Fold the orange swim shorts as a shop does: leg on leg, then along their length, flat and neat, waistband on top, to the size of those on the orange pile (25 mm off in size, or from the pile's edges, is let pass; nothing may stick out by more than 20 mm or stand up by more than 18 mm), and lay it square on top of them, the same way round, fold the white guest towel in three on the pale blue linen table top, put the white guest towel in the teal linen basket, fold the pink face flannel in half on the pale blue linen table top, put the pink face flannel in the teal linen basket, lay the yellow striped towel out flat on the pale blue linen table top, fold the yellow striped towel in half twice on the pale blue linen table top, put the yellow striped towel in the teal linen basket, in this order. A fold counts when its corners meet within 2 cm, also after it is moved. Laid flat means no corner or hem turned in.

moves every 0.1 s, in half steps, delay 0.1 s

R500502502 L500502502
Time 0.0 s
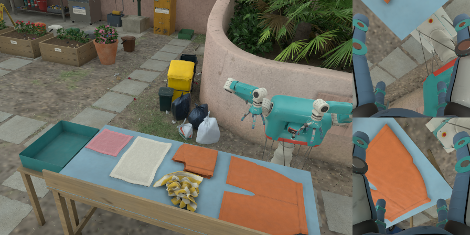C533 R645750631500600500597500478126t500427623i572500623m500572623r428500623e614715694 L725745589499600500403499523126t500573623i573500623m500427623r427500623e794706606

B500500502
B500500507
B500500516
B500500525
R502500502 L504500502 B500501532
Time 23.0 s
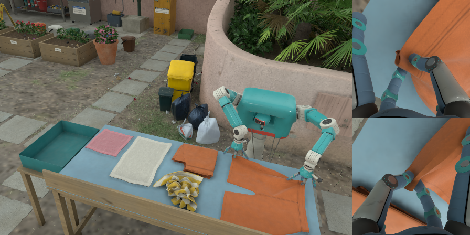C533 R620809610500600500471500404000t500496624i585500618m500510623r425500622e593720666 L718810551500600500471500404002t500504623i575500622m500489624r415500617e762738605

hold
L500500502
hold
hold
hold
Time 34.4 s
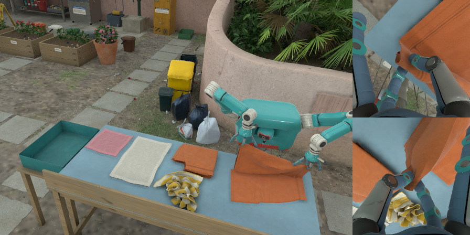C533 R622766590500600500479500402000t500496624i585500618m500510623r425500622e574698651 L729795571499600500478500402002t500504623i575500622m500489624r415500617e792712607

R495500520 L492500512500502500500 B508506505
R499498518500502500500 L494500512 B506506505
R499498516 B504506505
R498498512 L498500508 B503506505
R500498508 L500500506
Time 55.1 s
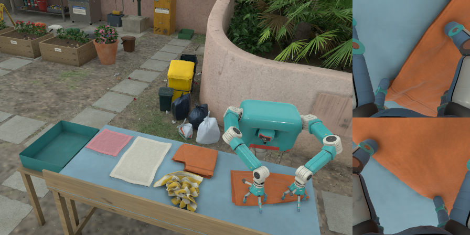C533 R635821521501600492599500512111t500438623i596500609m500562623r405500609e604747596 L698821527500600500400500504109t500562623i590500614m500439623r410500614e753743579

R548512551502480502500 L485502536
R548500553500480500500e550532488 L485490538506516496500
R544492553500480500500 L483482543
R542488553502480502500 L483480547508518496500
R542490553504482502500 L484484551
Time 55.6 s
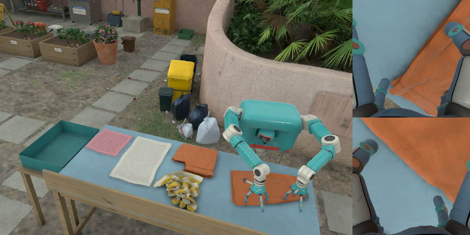C533 R635815517501599484599501512111t500438623i596500609m500562623r405500609e604743597 L698815523500600500400500504109t500562623i590500614m500439623r410500614e751743579

R542496553504482502500 L482492553
R540504557504480502500 L482498557
R540514557 L480508561
L482516561508520494500
hold
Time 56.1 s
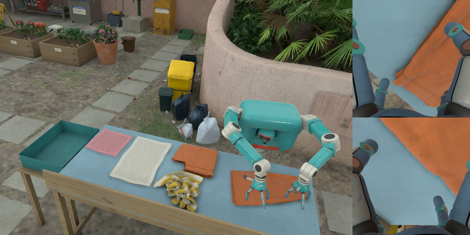C533 R635808516502598480599501512111t500438623i596500609m500562623r405500609e602739598 L698808521500600501400500503109t500562623i590500614m500439623r410500614e750740580

hold
hold
hold
R540526557
R540524559
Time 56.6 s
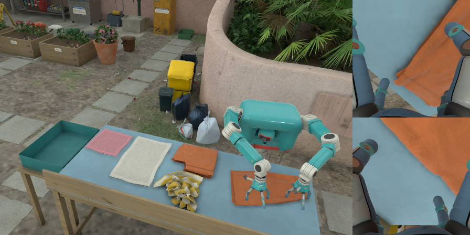C533 R635809516502598480599500512111t500438623i596500609m500562623r405500609e602739598 L698808521500600501400500503109t500562623i590500614m500439623r410500614e749740580

hold
hold
hold
R538526559510484504500 L482522567506518496500
R536528565512486504500 L484522573506514496500
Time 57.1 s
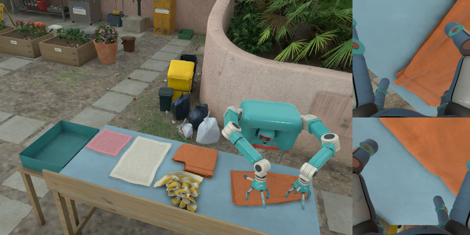C533 R635808517502598480599500512111t500438623i596500609m500562623r405500609e602739598 L698808521500600501400500503109t500562623i590500614m500439623r410500614e749740580

R534530571516488503500 L488524574506510496500
R532532575518488503500 L490526576506508496500
R532534577518488503500 L490526574504508496500
R532534575518488503500 L490526570504506496500
R530536571518488503500 L492526562504504496500
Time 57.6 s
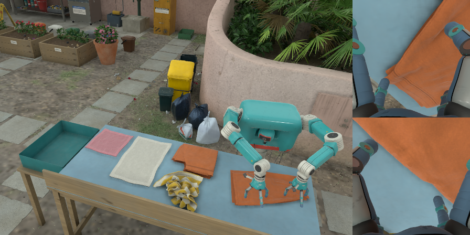C533 R635811522501599487600500508111t500438623i596500609m500562623r405500609e601739599 L698811528500600500400500499109t500562623i590500614m500439623r410500614e754738580

R532536569518490503500 L494526558504502498500e468536493
R532538569518490503500 L496526554504502498500
R532538567518488501500 L496526550504502498500
R530540565516486501500 L495530546504502498500
R530540563514486502500 L497530542502502498500
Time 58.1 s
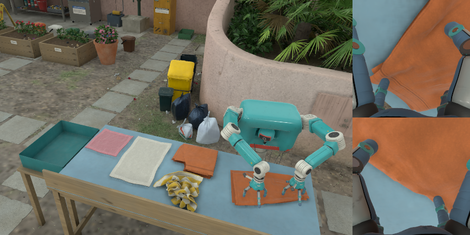C533 R635816527500600496600500503111t500438623i596500609m500562623r405500609e601741598 L698815534500600500400500492109t500562623i590500614m500439623r410500614e756737581

R530540563514486502500 L497532540502502498500
R530542559512486502500 L497534538
R532538557510486502500e553558480 L495532534504504498500
R532534557510484502500e555554480 L497524532
Re551552482 L497514530502506498500
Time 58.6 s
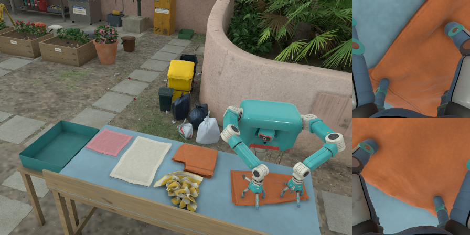C533 R635821529500600500600500501111t500438623i596500609m500562623r405500609e601744597 L698822536500600500401500488109t500562623i590500614m500439623r410500614e756739580

R530522553510484502500
Rt500501500
hold
Rt500501500 Lm500499500
hold
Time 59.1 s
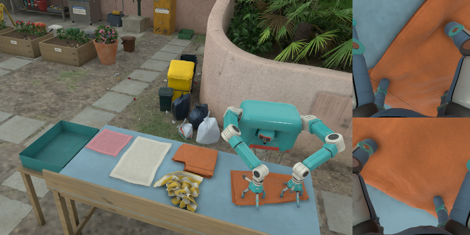C533 R635822529500600501600500502111t500438623i596500609m500562623r405500609e602744597 L698822536500600500401500488110t500562623i590500614m500439623r410500614e756740580

Rm500499499
hold
Rt500502500
L497508526
hold
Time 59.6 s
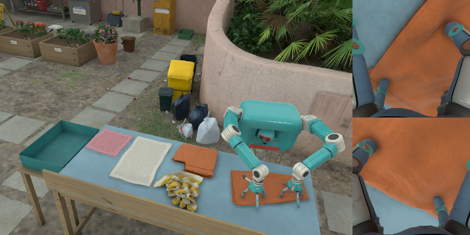C533 R635822529500600501600500502110t500438623i596500609m500562622r405500609e602744597 L698822536500600500401500488110t500561623i590500614m500438623r410500614e756740580

Lt500501499
R528520553m500500501
R524520553508486502500 L495508526504508498500
R520518555508490502500 L491508524504510498500
R518518555508490502500 L487508524502512498500m500501500
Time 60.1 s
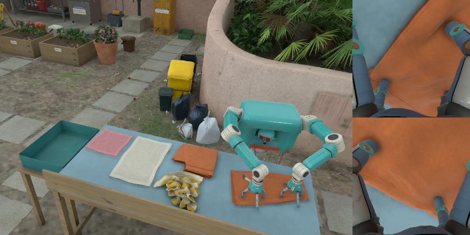C533 R635822530500600500600500501110t500439623i596500609m500563623r405500609e602744597 L698822536500600501401500489111t500562622i590500614m500438623r410500614e756740580

R516518554508490502500m500498501 L487508526502512498500t500500501
R516518554508492502500 L485508526504512498500
R514518554508492502500t500499500 L485508528504514498500
R512518552508492502500 L487508528504514500500m500502500
R514516550m500497500 L487510530504514498500
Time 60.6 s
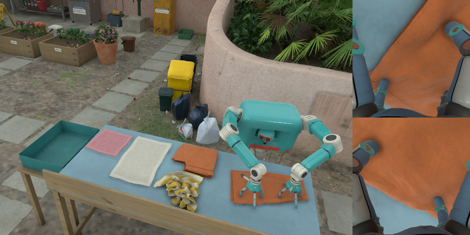C533 R632822531500600500600500496110t500440623i596500609m500563623r405500609e599743598 L695822534501600500400501494111t500562623i590500614m500438623r410500614e753741580

R516516550508490500500 L487510530
R518518547508490500500t500498500 L489510532502512498500
hold
Lm500501501
L495510534504508498500
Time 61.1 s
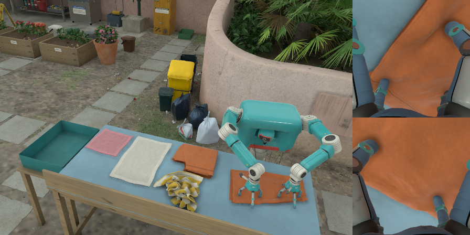C533 R631822532500600501600500494109t500438623i596500609m500561623r405500609e596742599 L694822534500600500400500496110t500562623i590500614m500439623r410500614e752742579

R523516545506488502500 Lt500499500
hold
Lt500499499
Rt500500501m500499500r499500499 Li506500495r494500495
R523510543t500509500m500491500 L495502534t500491500m500509500
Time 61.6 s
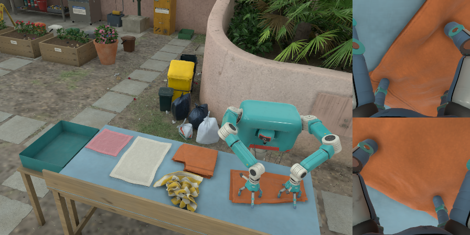C533 R631822532500600500600500494109t500438623i596500609m500561623r405500609e596742599 L694822534500600500400500496109t500561623i590500614m500438623r410500614e752742579

R523500543t500512500m500488500 L495492534t500488501m500511500
R523486543m500488500 L495480534m500511500r497500497
R523476541t500506500m500495500 L495470536t500494500m500511500
R521472543t500504500m500496500 L495466536504504498500t500497500m500511500
R519474543508490502500t500498500m500498500 L497468536504498496500t500496500m500511500
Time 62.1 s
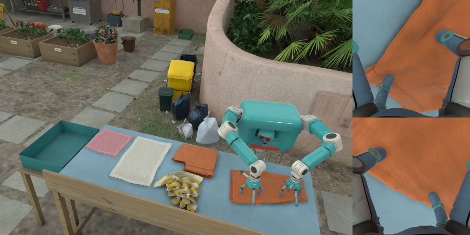C533 R631815532500600500600500494085t500451623i596500609m500549623r405500610e596739600 L694815534500600500400500495083t500549623i596500609m500453623r406500611e753739580

R517476545508492504500t500505500i497500502m500482498r501500500 L495470536504492496500t500494500m500512500
R516476548506492502500t500501500i500500499m500499500r499500499 L495470538504488498500t500492500m500505500
R510476552506492502500t500503500i501500499m500497500e526516487 L493470540502486498500t500490500m500505500e460514497
R504476554506494502500m500507501r498500498 L491472542502484496500t500495499m500508498e460512499
R500476556504496502500i501500500r497500497 L491472542502484496500t500486496i498500502m500524492r499500499
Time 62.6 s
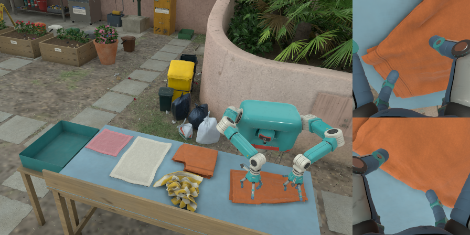C533 R628804534500600500599500490075t500453624i596500608m500542623r406500611e593733603 L693804535500600500403500478061t500538624i596500609m500464624r407500611e753732582

R494478558504496504500m500504500 L493476542504484496500t500498499i500500499m500503499r497500497
R488476558504496504500r498500498 L493476544504484496500t500490498i499500501m500510497r498500499
R484476561504498502500 L491478544502484496500t500502502i502500498m500489504
R480478561504498502500 L491480546502484496500m500491503r497500497
R476478561504500502500r498500498 L489480546502484498500
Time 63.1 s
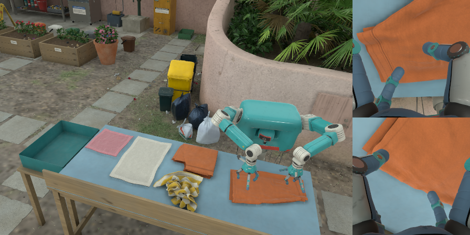C533 R622794543500600500599500485079t500454624i596500609m500546623r408500612e584725610 L691795539500600500410500457044t500530622i594500610m500473622r406500611e753725585

R470480563502502502500r496500496e490508502 L491482546502484498500
R464480565502502500500e486506506 L489484546500482498500
R460482565502502500500 L487486546500480496500
R458484565502502502500 L487488546502480498500
R456488561502504502500 L489492544502482498500
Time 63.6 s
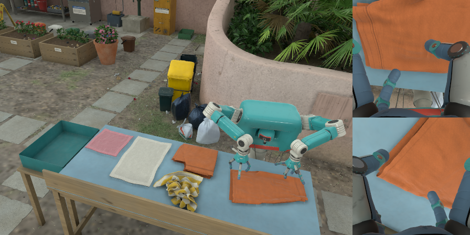C533 R611788556500600500598500480079t500454623i596500609m500546623r408500612e572719622 L688788546500600500421500438052t500533623i595500610m500467623r404500609e753719588

R460490557500504500500 L489494538500484498500
R466494551500502500500 L491498534500486498500
R471496541 L493500528500490500500
R483496525502502500500 L497502520500494500500
R494498512
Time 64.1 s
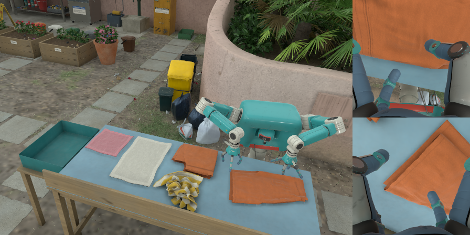C533 R602786568500600500598500478079t500454623i596500609m500546623r408500612e561719635 L686786553500600500431500428052t500533623i595500610m500467623r404500609e752715590

L500504510
hold
hold
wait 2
R498500504
hold
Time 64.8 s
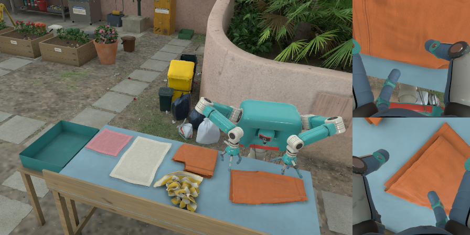C533 R601786569500600500597500478079t500454623i596500609m500546623r408500612e560719636 L685786553500600500432500427052t500533623i595500610m500467623r404500609e751715590

hold
hold
R500500494t500505500m500495500 L488502512500504502500t500495500i502500498m500506500
R497500482500496500500t500512500m500488500e536514437 L477502519498510504500t500493500m500507500
R495502472500494500500t500512500m500488500e542514431 L467504523498514506500t500493498i501500499m500511497r501500501
R495502466500492502500t500513500m500488500 L459502527496516510500t500497500i502500498m500503500r499500500
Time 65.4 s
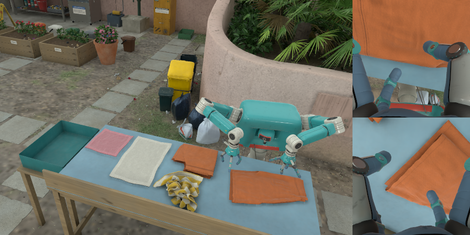C533 R601786566500600500598500479070t500459624i596500609m500542623r408500612e561719634 L683786554498600499429499429044t500529623i594500610m500471623r404500609e750715590

R495506462500490502500t500513500m500488500 L449504530496518512500t500496500m500504500
R497508458500488500500m500487500 L443504532496520512500t500497501
R497512454500488500500t500506500m500494500 L439506532496522514500t500497499i502500498m500505499
R499516456502486500500t500503500m500494500 L437508534495524516500t500488495i500500499m500518492r502500501
R503520462502484500500t500507498m500493498r496500497 L439508532495524516500t500496499i502500498m500505499r499500499e453548483
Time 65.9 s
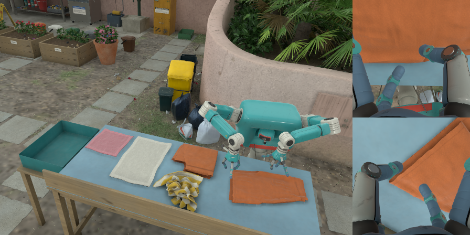C533 R599788554500600500599500488035t500476624i596500609m500525624r408500612e567721626 L669787561488599498419488443032t500523623i594500611m500478623r405500609e745717590

R505524470502482500500t500501500m500498500r496500496 L441510532494524514500t500492497i501500499m500510495r501500500e456548485
R509528476504480502500r497500497 L443510530494524514500t500506503i503500497m500491504r497500497
R513530480504480502500r498500498 L445512530497526516500
R518534485504478500500t500499500 L447514528497526516500r498500498
R522536493506476500500 L449516528495524516500t500502501
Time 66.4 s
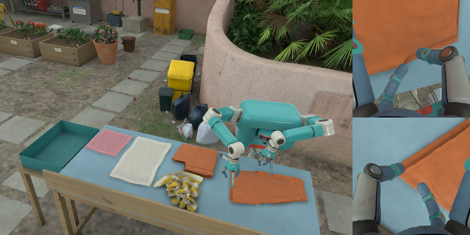C533 R597792540500600501600500499030t500479624i596500609m500522623r405500609e573727616 L652789568473596498410474464024t500520622i592500612m500482622r408500612e737720589

R526540501506474502500 L449516526494524514500
R530544507508474502500 L451518526494524514500
R534546511508472500500 L453518524495524516500
R539548517508470500500e574564440 L455518521495524516500
R543548525508470502500 L457520521496524514500
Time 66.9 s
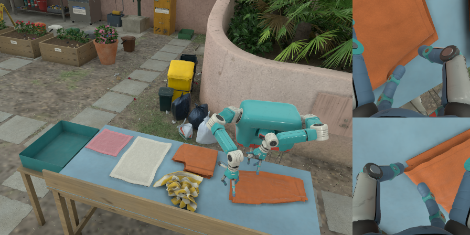C533 R595798531500600501600500510030t500478623i596500609m500522623r404500608e579734609 L638794574460591502409460487030t500522623i592500612m500478623r410500613e731728588

R545548531510470502500 L457522521496524514500
R547552539512468500500 L459524519495524516500
R549554542510468500500 L461524517495524516500
R551556546 L461524517494524514500
R551560546 L462526515496520512500
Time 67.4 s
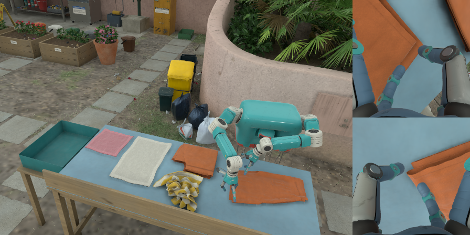C533 R595805528500600501598500520030t500478623i596500609m500522623r404500608e581738606 L626800578449585509415448510030t500522623i592500612m500478623r410500614e725738586

R550562548 L466536513496512508500
R552564548 L470544513498504504500
R552560548510480498500 L474548515
R554556548 L480546513
R554548548 L486538508
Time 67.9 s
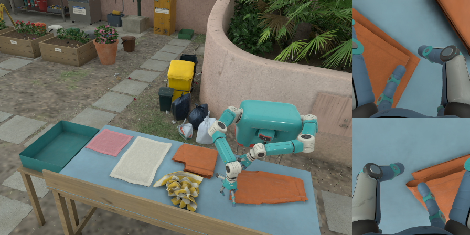C533 R594816528500600501598500521030t500478623i596500609m500522623r404500608e581744605 L616810580444582514420443519030t500522623i592500612m500478623r410500614e717750588

R556540550 L492528508
R556530550 L498514508
R556524548 L500502506
hold
hold
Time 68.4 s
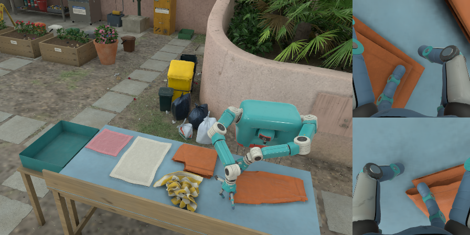C533 R594820528500600501598500521030t500478623i596500609m500522623r404500608e581746604 L614817580444582514420443519030t500522623i592500612m500478623r410500614e714755589

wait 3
R556520548 L502496508
hold
R558520550
hold
hold
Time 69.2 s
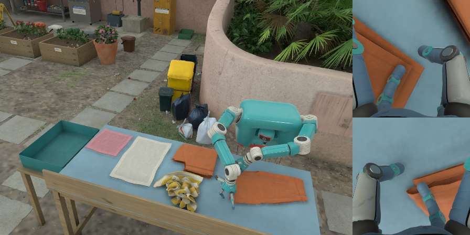C533 R595820528500600501598500521030t500478623i596500609m500522623r404500608e581746604 L613817581444582514420443519030t500522623i592500612m500478623r410500614e714754589

R554526548 L502500506
R554530548 L502504506
R556534550 L502508508
R556532550 L504506506
R556532550e565552464 L504506506e490552506
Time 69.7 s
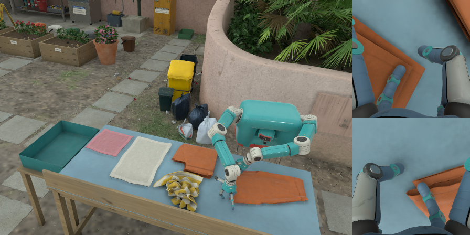C533 R594821527500600501598500521030t500478623i596500609m500522623r404500608e581747604 L613818581444582514420443519030t500522623i592500612m500478623r410500614e714755589

R556532550 L502506506e490552508
Le486550508
hold
hold
R554526552
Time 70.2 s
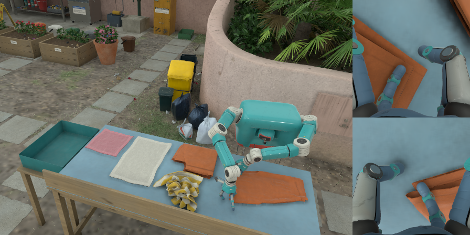C533 R595822527500600500598500521029t500478623i596500609m500521623r404500608e582747604 L613819581444582514420443519029t500522623i592500612m500479623r410500614e714758589

hold
L502498508
Rm500502501 L502498512m500498501
Rm500503501 L503498516
L503498516
L501500516m500498501
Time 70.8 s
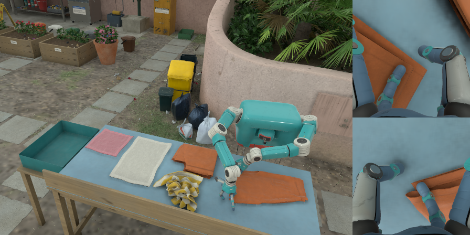C533 R595822527500600500598500521029t500478623i596500609m500520623r404500608e582747604 L614819582444582514420443519029t500522623i592500612m500479623r410500614e714758589

L501500516
Rm500504502 L501500518
L501500518
L501500518e492546506
Rm500504502 L501500518m500497502e494550506
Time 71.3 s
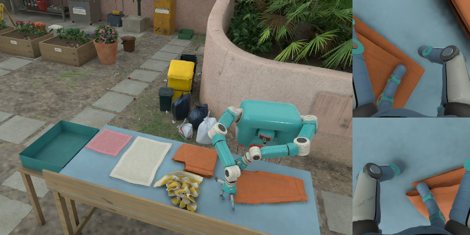C533 R595822527500600500598500521029t500478623i596500609m500521623r404500608e582747604 L613819585444582514420443519029t500522623i592500612m500479623r410500614e714757589

L501500516e492544506
L502500514
hold
Rm500504502 Lm500496501
hold
Lm500495501
Rm500505501
L500500510
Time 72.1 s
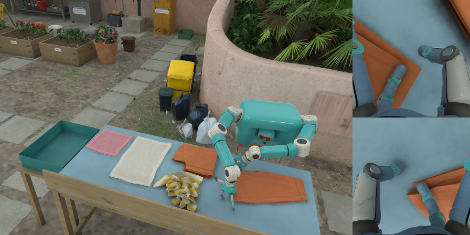C533 R595822527500600500598500521030t500478623i596500609m500521623r404500608e582747604 L613819587444582514420443519029t500522623i592500612m500479623r410500614e714759589

L500500512
L501500516
L503500518
L501502518
L501502518e494542504
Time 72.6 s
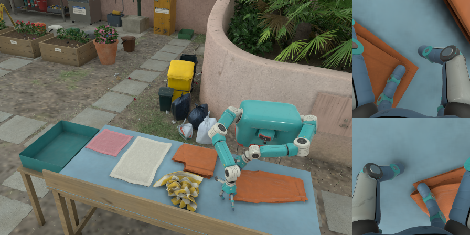C533 R595822527500600500598500521031t500478623i596500609m500522623r404500608e582747604 L613819589444582514420443519030t500522623i592500612m500478623r410500614e714758589

L501502520m500495501e494542504
Rm500503502 L501502518e494536506
L501500518m500495502e494534506
L503502516
Rm500502501
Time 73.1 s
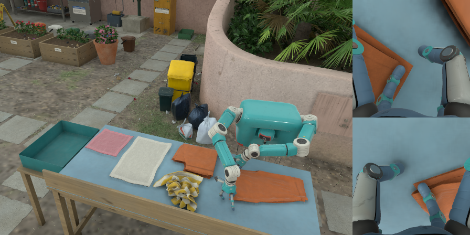C533 R595822527500600500598500521032t500478623i596500609m500523624r404500608e582747604 L613819592444582514420443519031t500522623i592500612m500478623r410500614e714759589

Rm500502501
hold
Rm500501501
hold
L500500508
L500502510e496542504
L500502512e496548504
L502502512e498546502
Rm500501500 L502502512e496540504
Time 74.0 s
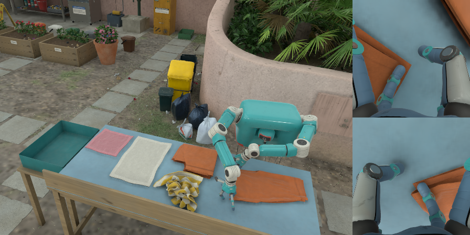C533 R595822527500600500598500521031t500478623i596500609m500522624r404500608e582747604 L613819593444582513420443519030t500522623i592500612m500478623r410500614e714760589

L502498510e496534504
L502490508
L502478506
Rm500501501 L502466504
L504460504m500502499
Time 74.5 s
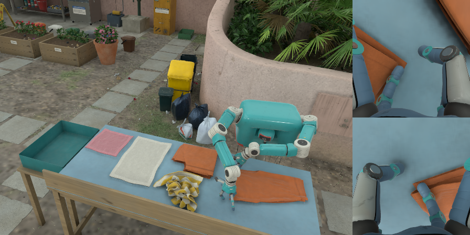C533 R595822527500600500598500521030t500478623i596500609m500522623r404500608e582747604 L613816593444582514420443519034t500522623i592500612m500475624r410500614e715761589

R554522552 L506464504498498496500m500503499
R554518550 L508470502498500494500m500503499
R552514550m500501501 L514476500498500492500m500502499
R554508550 L522478493496500490500
R554504550m500499500 L534480487496500490500
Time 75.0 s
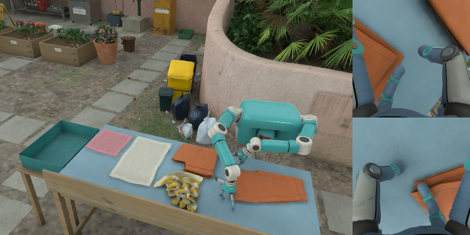C533 R595821527500600500598500521031t500478623i596500609m500523624r404500608e582746604 L615808592448585513418447519031t500522623i592500612m500478623r410500614e715754588

R554502550m500499499 L541480483498500490500
R554502550 L549480476498500488500
R556502550 L555482474496500488500
R554502550 L561482470496500488500
R554504550 L567484466498500488500
